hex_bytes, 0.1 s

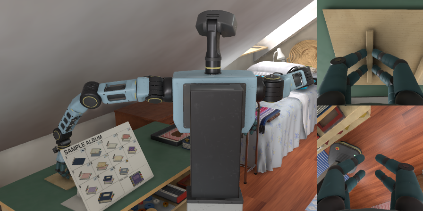R 455 709 1802, 0 100 0, 94 0 35, 20, tips 19 -18 131, 19 18 131, -19 18 131, -19 -18 131. L -476 827 1587, 1 100 0, 63 0 78, 4, tips 19 9 130, 19 -11 131, -19 -11 130, -19 9 130. Base. Camera 850, -1 29 96, 100 3 0

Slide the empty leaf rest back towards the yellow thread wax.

800800800800800800D1B8008008008008008008008008008008008007FA74A7FF800800800FFF800800800800800800800800800800800800800800800
